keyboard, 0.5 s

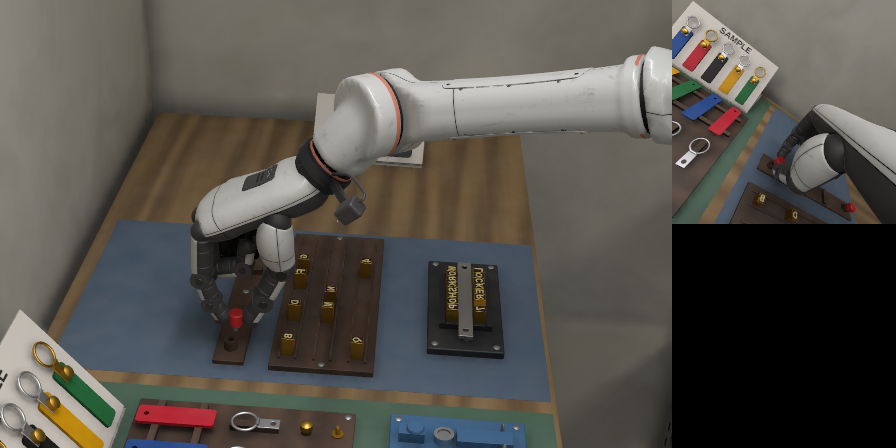R -95 740 1044, -7 100 0, -99 -7 11, 0, tips 21 50 176, 24 82 177, 9 62 91, -14 58 81, -31 58 74. Base. Camera 799, 1 51 86, 100 -3 0

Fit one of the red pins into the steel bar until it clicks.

> d107 r14 w10 x1 thumb 2 1 -1 middle 0 2 -2 ring 1 1 -1 little -1 1 -1
